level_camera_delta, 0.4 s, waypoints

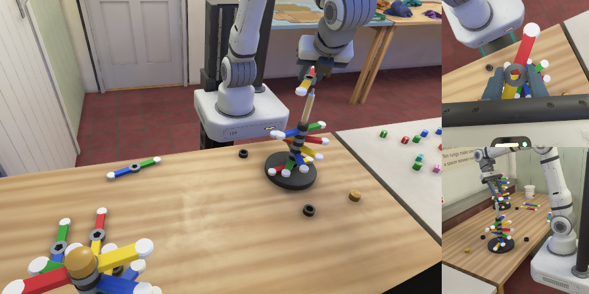R 244 295 671, 4 83 55, 100 0 -7, 35. Base. Camera 1522, 3 63 78, 100 -5 0

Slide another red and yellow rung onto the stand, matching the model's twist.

R518509497499500500495
